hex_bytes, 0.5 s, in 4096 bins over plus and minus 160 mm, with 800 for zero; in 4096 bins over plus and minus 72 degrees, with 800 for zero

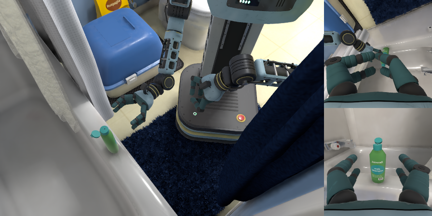R -148 852 455, -69 0 -72, -72 0 69, 89, tips 19 -53 131, 19 53 131, -19 53 131, -19 -53 131. L 105 739 459, -53 84 9, 14 20 -97, 0, tips 1 0 132, 19 -13 105, -19 -12 106, -19 12 106. Camera 1007, 0 87 50, 100 0 0

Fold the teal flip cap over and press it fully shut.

64C805B0180080080037880080F8008008008008007F47FD80080C7FD7FE7FE80580C84398BFFF800800800800800800800800800800800800
